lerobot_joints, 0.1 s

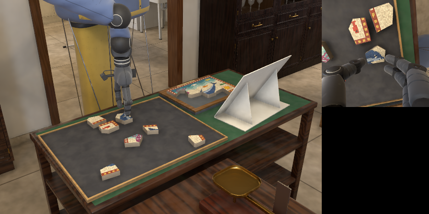R joints 103 76 -125 108 -69 -4 -22, 585 -597 70, -1 0 -100, -79 62 1, 49, tips 0 -37 177, 15 35 178, -15 35 178. Torso joints 770. Camera 1423 -1535 710, -51 73 -46, 82 57 -2
{"j1.pos": 103.3, "j2.pos": 76.4, "j3.pos": -124.7, "j4.pos": 108.4, "j5.pos": -68.7, "j6.pos": -3.9, "j7.pos": -21.5, "grip.pos": 32, "thumb_x.pos": 0.0, "thumb_y.pos": -36.6, "thumb_z.pos": 176.7, "index_x.pos": 15.2, "index_y.pos": 35.2, "index_z.pos": 178.0, "middle_x.pos": -15.2, "middle_y.pos": 35.5, "middle_z.pos": 177.9, "t1.pos": 769.7}

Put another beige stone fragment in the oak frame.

{"j1.pos": 98.8, "j2.pos": 77.3, "j3.pos": -121.5, "j4.pos": 107.6, "j5.pos": -67.7, "j6.pos": -5.1, "j7.pos": -23.2, "grip.pos": 33, "thumb_x.pos": 0.0, "thumb_y.pos": -36.9, "thumb_z.pos": 176.8, "index_x.pos": 15.2, "index_y.pos": 35.6, "index_z.pos": 178.2, "middle_x.pos": -15.2, "middle_y.pos": 35.4, "middle_z.pos": 178.0, "t1.pos": 775.3}
